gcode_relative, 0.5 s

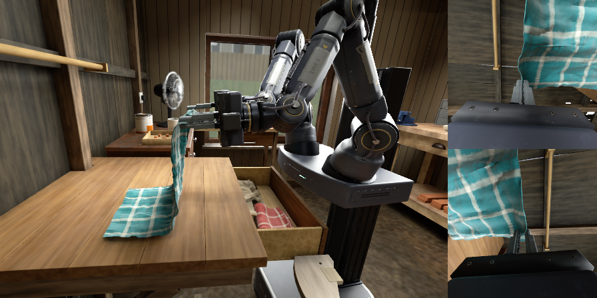R 597 58 1082, 98 -14 -10, 10 -1 99, 11. L 626 259 1081, 98 -15 -10, -10 2 -99, 2. Base. Camera 647 709 1156, -22 -93 -28, -97 22 4

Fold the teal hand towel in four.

T1 G91 G1 X-0.2 Y0.0 Z0.1 A0.0 B0.0 C0.0 S5.8
T2 G91 G1 X-0.2 Y0.0 Z0.1 A0.0 B0.0 C0.0 S0.0
